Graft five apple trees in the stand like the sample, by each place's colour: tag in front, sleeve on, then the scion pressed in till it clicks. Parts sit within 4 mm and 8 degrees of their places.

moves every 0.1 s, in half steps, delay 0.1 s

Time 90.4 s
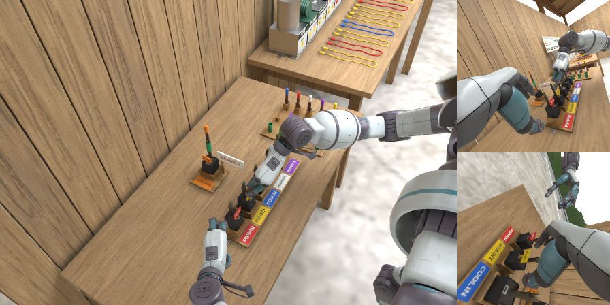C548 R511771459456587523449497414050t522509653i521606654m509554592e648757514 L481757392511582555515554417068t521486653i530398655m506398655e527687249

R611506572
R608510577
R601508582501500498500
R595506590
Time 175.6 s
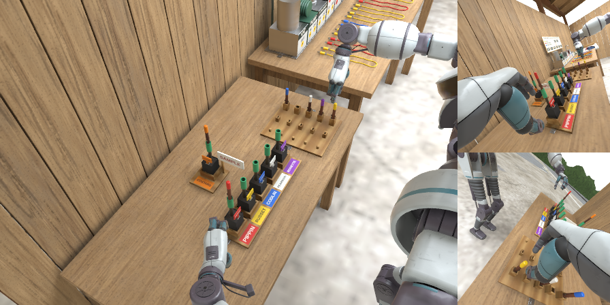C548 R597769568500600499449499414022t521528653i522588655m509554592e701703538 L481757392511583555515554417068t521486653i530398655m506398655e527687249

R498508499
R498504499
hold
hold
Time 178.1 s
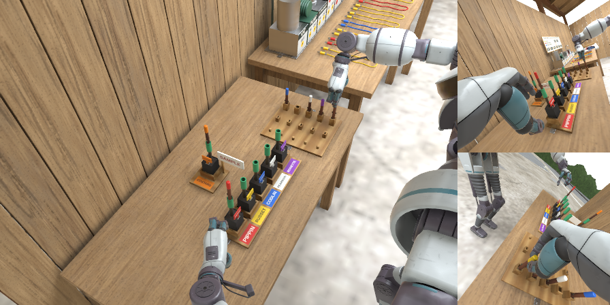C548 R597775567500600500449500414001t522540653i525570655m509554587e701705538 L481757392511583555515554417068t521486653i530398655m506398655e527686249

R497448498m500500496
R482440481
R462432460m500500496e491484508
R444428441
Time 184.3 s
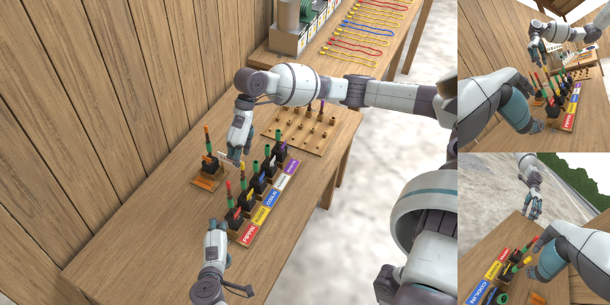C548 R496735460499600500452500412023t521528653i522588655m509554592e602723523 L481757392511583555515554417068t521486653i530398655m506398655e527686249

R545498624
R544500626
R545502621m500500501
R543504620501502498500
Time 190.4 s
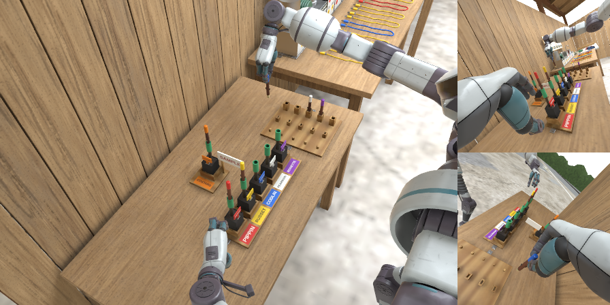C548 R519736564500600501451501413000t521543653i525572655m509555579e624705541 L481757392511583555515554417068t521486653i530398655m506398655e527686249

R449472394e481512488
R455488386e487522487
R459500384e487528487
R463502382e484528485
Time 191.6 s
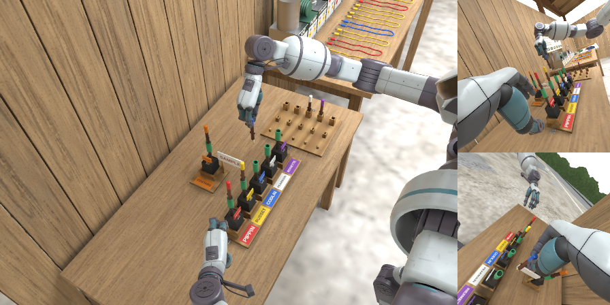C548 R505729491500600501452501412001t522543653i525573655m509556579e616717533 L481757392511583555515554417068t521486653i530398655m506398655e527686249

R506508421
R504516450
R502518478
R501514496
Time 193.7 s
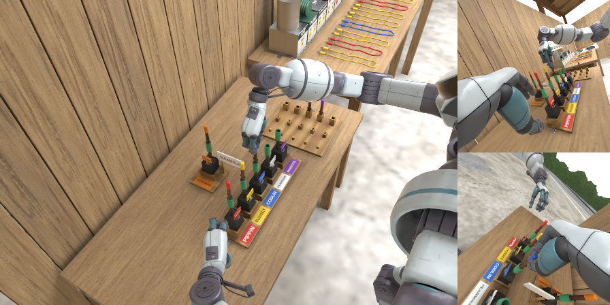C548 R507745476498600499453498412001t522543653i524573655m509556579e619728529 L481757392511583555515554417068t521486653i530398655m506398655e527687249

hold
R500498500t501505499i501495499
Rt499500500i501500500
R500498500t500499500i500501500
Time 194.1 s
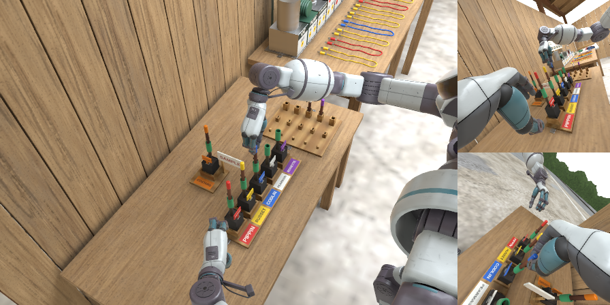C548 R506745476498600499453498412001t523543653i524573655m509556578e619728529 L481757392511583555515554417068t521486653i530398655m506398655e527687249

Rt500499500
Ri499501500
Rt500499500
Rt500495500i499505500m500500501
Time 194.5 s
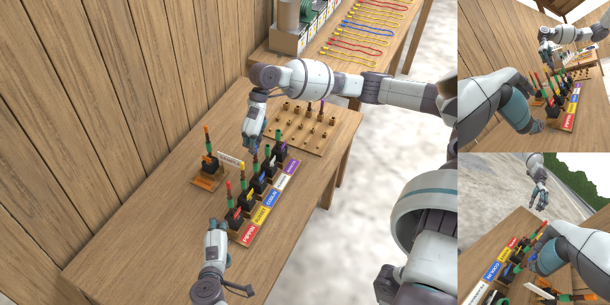C548 R507744476498600499453498412003t523542653i524575655m509556578e618727529 L481757392511583555515554417068t521486653i530398655m506398655e527687249

Rt499491500i499508500m500500502
R500498500t499489500i499511500m500498509
R500496500t499490500i499509500m500499506
R500486500t500494500m500499509
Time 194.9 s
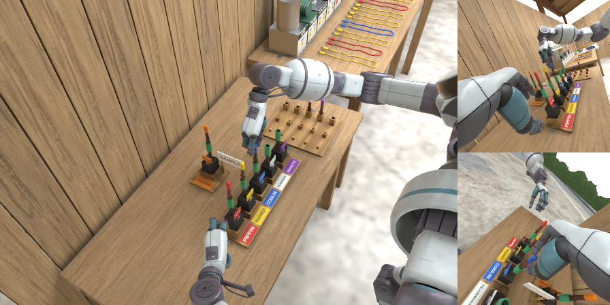C548 R506744476498600499453498412019t521531653i523586655m509554585e618727529 L481757392511583555515554417068t521486653i530398655m506398655e527687249

R502472501m500500506
R507454511m500500506
R515444527
R534458560
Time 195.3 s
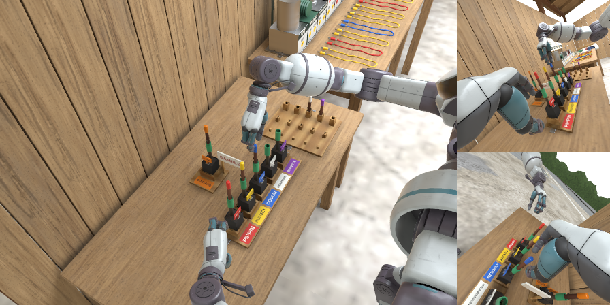C548 R508735479498600499453498412022t521528653i522588655m509554592e618723531 L481757392511583555515554417068t521486653i530398655m506398655e527687249

R554480590
R565498605501502498500m500500501
R566500607
R564504606
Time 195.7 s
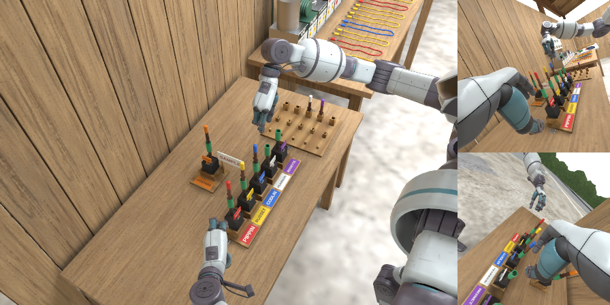C548 R519733496498600499452498412023t521528653i522588655m509554592e629721536 L481757392511583555515554417068t521486653i530398655m506398655e527687249

R563504605e574478525
R563502605500502497500e570474524
R564500606
R564500606
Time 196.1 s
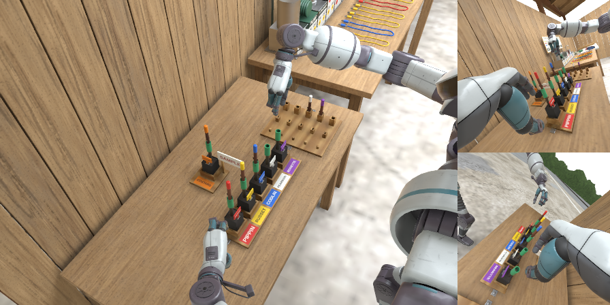C548 R534734522498600499451498413023t521528653i522588655m509554593e649716542 L481757392511583555515554417068t521486653i530398655m506398655e527686249

R563500605
R563506605502502497500
R562516602
R560532598e546484506
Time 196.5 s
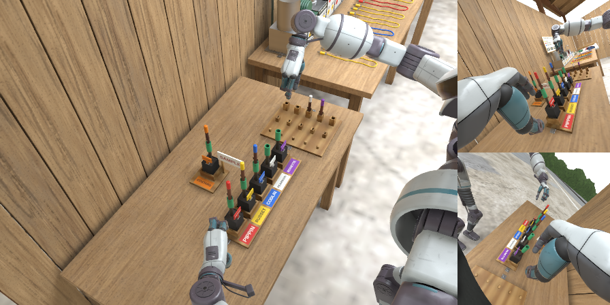C548 R546734541499600499451499413023t522528653i522588655m509554593e658713543 L481757392511583555515554417068t521486653i530398655m506398655e527686249

R557548596e542488502
R555562592
R553568588501502498500
R551574584
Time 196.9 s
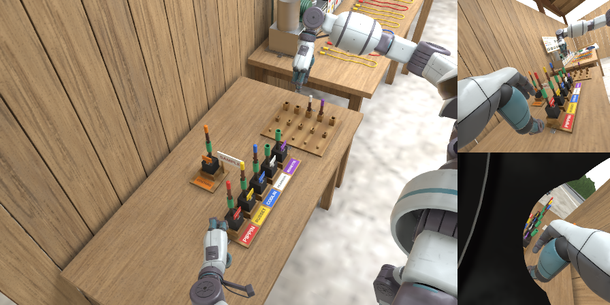C548 R559745562499600499450499413023t522528653i522588655m509554593e667711544 L481757392511583555515554417068t521486653i530398655m506398655e527686249

R548576581
R545574576504502498500
R539572566
R528560545
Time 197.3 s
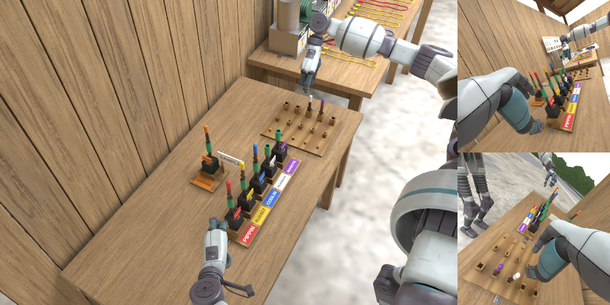C548 R569761579500600499449499414023t522528653i522588655m509554593e670713543 L481757392511583555515554417068t521486653i530398655m506398655e527686249

R514548524
R504530511
R500516503e499498502
R500508500
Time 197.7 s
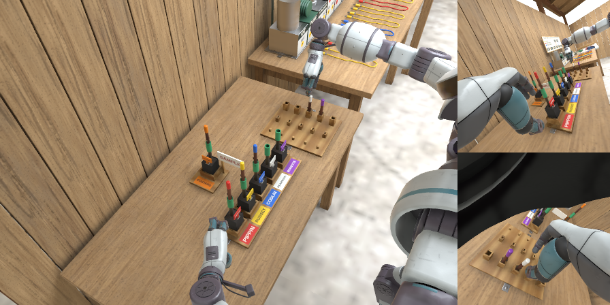C548 R572770584500600500449500414023t522528653i522588655m509554593e669715542 L481757392511583555515554417068t521486653i530398655m506398655e527686249

hold
R498502499
hold
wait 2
R498512496t500504500i500495500
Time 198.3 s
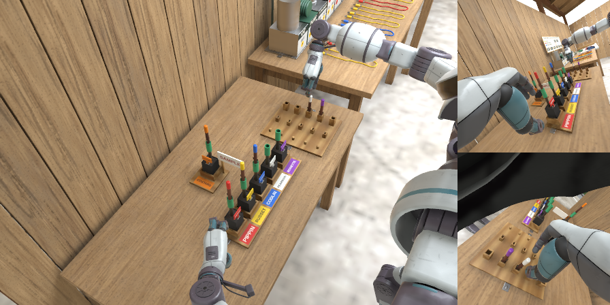C548 R572771584500600500449501414023t522528653i522588655m509554593e669715542 L481757392511583555515554417068t521486653i530398655m506398655e527686249

R498526493499498502500t500506500i501493500
R498534493i501493500
R498534496t500505500i501493500
R498530499t500504500i501493500
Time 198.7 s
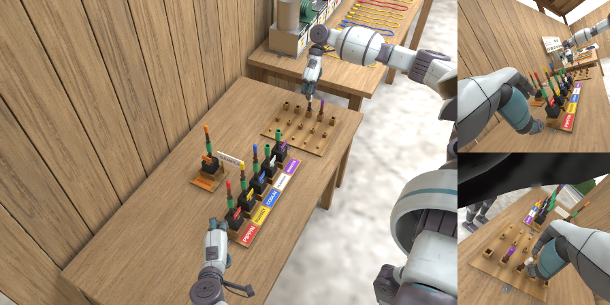C548 R572777583500600500450500414013t522534653i523580655m509554593e668718541 L481757392511583555515554417068t521486653i530398655m506398655e527686249

R500526500t500504500i501493500
R500516500t500505500i501493500
R500510500t499505500i500494500
R500504500t499505500i500494500
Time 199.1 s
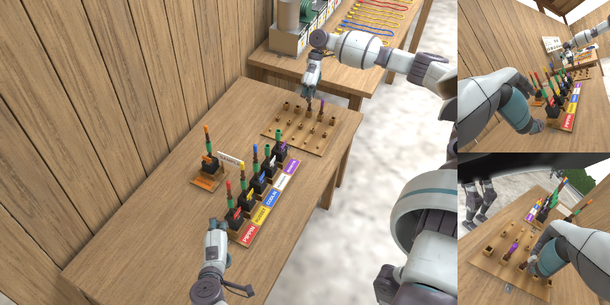C548 R571781583500600500450500413004t522539654i524572656m509554593e667719540 L481757392511583555515554417068t521486653i530398655m506398655e527686249

Rt500503500i500496500
Rt501504499i501495498m500500499
R500502500t501508497i501491496m500500496
Rt501512496i502489495
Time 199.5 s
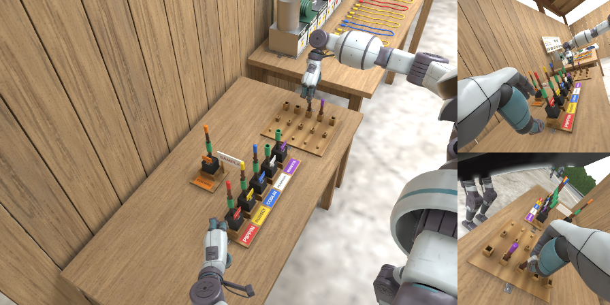C548 R571781582500600500450500414002t521540654i524571656m509554592e668719540 L481757392511583555515554417068t521486653i530398655m506398655e527686249

Ri502489496m500500496
R500498500m500500496
R500488500t502511497m500500496
R500476500m500500496
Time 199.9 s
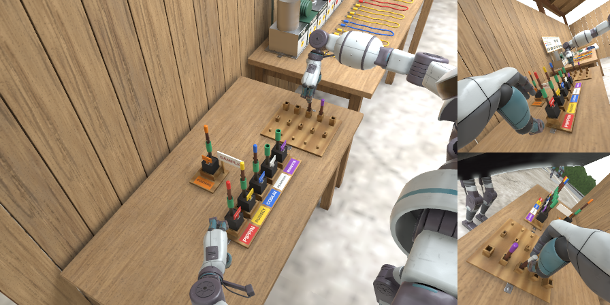C548 R571780582500600500450500413001t521541653i524570655m509555586e668719540 L481757392511583555515554417068t521486653i530398655m506398655e527686249

R500464500
R500458500m500500496
R500454500
R498452496m500500496
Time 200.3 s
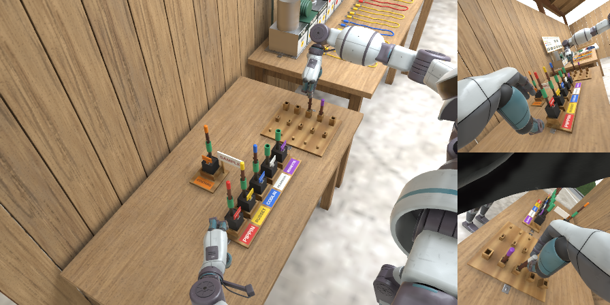C548 R571772582499600500450500413001t521541653i524570655m509555582e669717541 L481757392511583555515554417068t521486653i530398655m506398655e527686249

R497444475e519478508
R497436449m500501498
R495436422
R494440401
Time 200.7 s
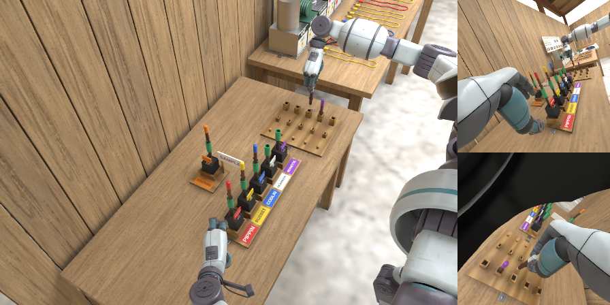C548 R571761575500600501450500414001t521541653i525570655m509555579e673713542 L481757392511583555515554417068t521486653i530398655m506398655e527686249

R490444390
R486446388
R481452388e517488501
R472458389e502494501
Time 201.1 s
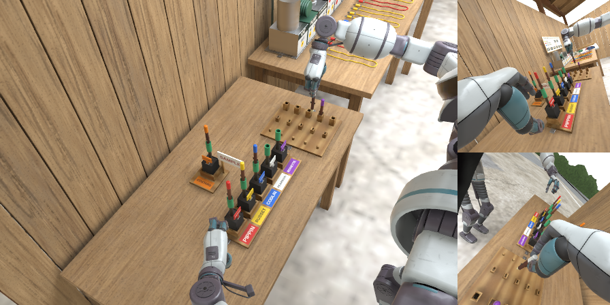C548 R568748549500600501450501414001t521541653i525570655m509556579e682710542 L481757392511583555515554417068t521486653i530398655m506398655e527687249

R457466390e479508501
R443476392
R433480397
R430478402497502500500
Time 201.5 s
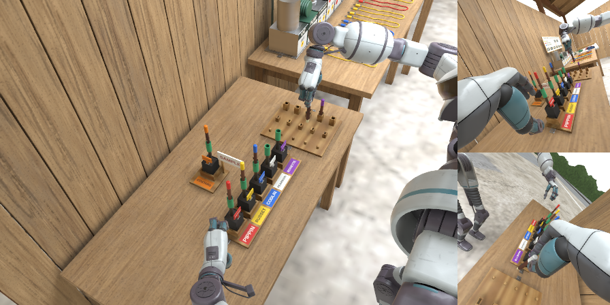C548 R557742526500600501450501414001t521541653i525570655m509556579e674713542 L481757392511583555515554417068t521486653i530398655m506398655e527686249

R421476410
R412470421
R404466428e391512493
R401468435
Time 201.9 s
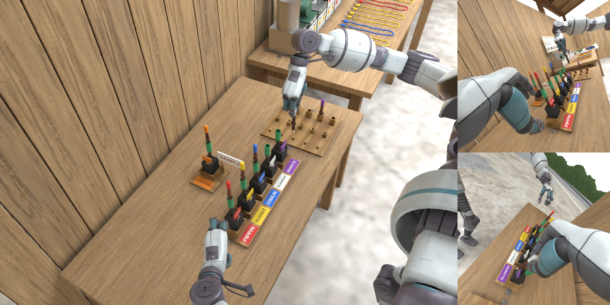C548 R541736511500600500449500414001t521541653i525570655m509556579e659717541 L482757392511583555515553417068t521486653i530398655m506398655e527686249

R405470443
R414478448
R434492461499500502500
R457506474
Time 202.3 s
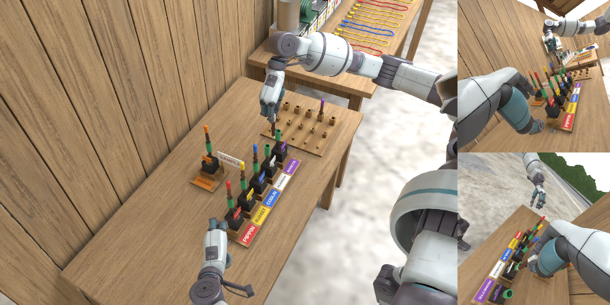C548 R520731498501600499449500414001t521541653i525570655m509556579e632719538 L481757392511583555515553417068t521486653i530398655m506398655e527686249

R481512488
R495510496
R500508500
R502506501
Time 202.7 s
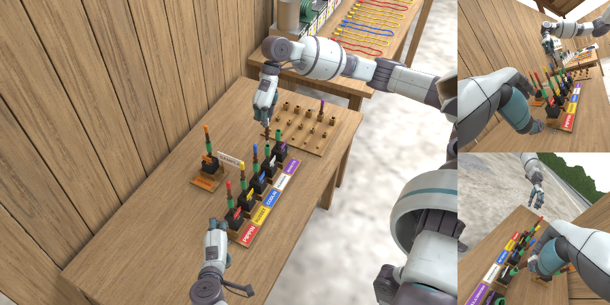C548 R518733496500600499449499414001t521541653i525570655m509556579e630720537 L481757392511583555515554417068t521486653i530398655m506398655e527686249

hold
R500502500
hold
Rt503511497m500500499
hold
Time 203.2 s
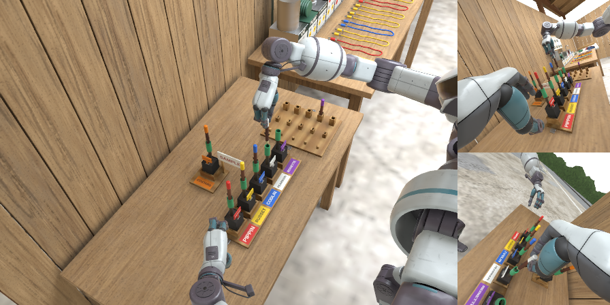C548 R518734496500600499449499414001t521541653i525570655m509556579e630720536 L481757392511583555515554417068t521486653i530398655m506398655e527686249

R502508497502500501500
R505518494503498502500
R504528495
R501532498
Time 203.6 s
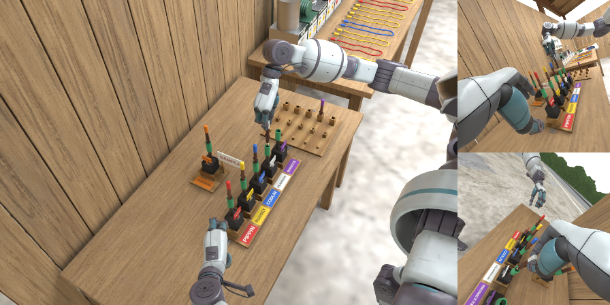C548 R518736496499600501450500413001t522541653i525570655m509556578e631721536 L481757392511583555515554417068t521486653i530398655m506398655e527686249

R500536500
R500534500
R500526500
R500516500
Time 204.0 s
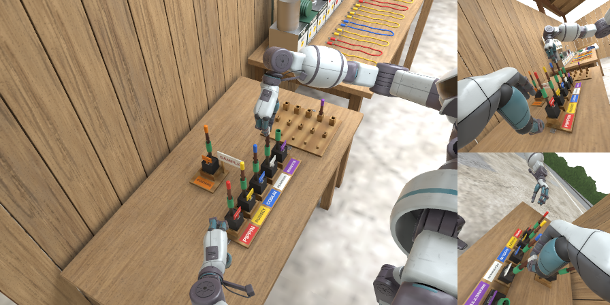C548 R518743495499600500450500413001t522541653i525570655m509556578e633724535 L481757392511583555515554417068t521486653i530398655m506398655e527686249

R500508500
hold
hold
Rt502508498i501492498
R500498500t500503499i500497499
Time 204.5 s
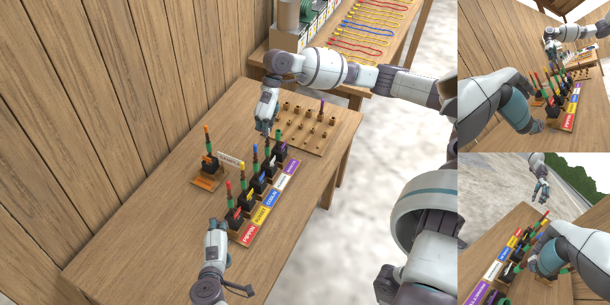C548 R518745496499600501450500413001t522541653i525570655m509556578e633725535 L481757392511583555515554417068t521486653i530398655m506398655e527686249

Rt500499500i500500499
Ri500501500
Rt500499500i500501500
Rt500499500i500501500
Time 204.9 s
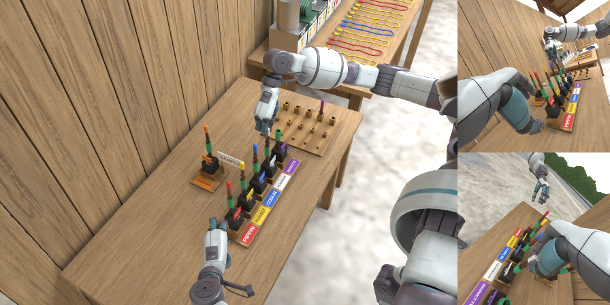C548 R518744496499600501450500413004t522540653i524572655m509556578e633725535 L481757392511583555515554417068t521486653i530398655m506398655e527686249

Rt500497500i500502500
Rt500493500i499509500m500499503
R500498500t500491500i498512500m500499505
R500496500t500489500i498513500m500499510
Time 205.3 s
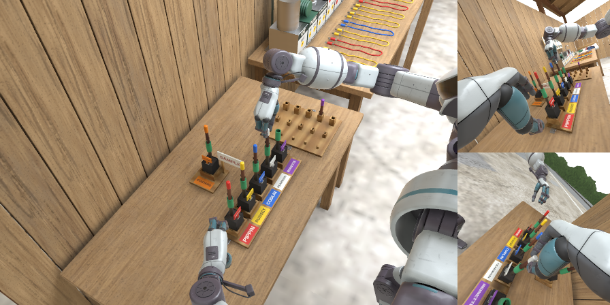C548 R518744496499600501450500413010t522535653i524577655m509555580e633725535 L481757392511583555515554417068t521486653i530398655m506398655e527686249

R500484500t500493500m500499509
R502470501t500497500m500500504
R512448514t500501500m499500503
R527436531t500501500m499500503e516464522
